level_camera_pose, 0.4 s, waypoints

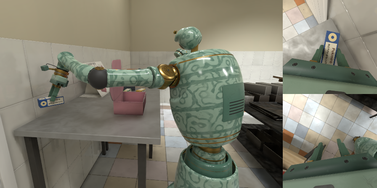R 390 190 1460, 26 95 17, 56 -1 -83, 46. L -460 217 769, -33 89 -31, -67 1 74, 41. Base. Camera 1131, 0 25 97, 100 0 0
R597548615526595517556499417046 L385554442467589469433501574041 B500500500

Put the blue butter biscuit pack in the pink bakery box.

L385554442467589469433501574035 B500499504
